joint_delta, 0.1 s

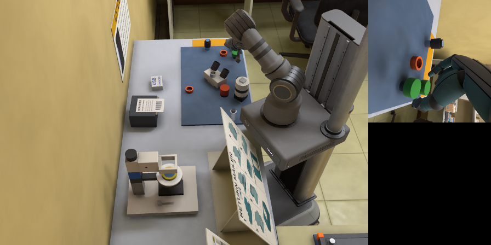R joints 56 48 -47 118 -28 -27 9, -40 -481 67, -53 -23 -82, 40 -92 0, 35, tips 13 6 104, 13 72 105, 5 36 62. Torso joints 574. Base. Camera 792 702 1225, -27 -59 -76, -89 45 -3

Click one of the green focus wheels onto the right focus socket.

R518536510481513481501501t500500500i500500500m500500500 B500500500
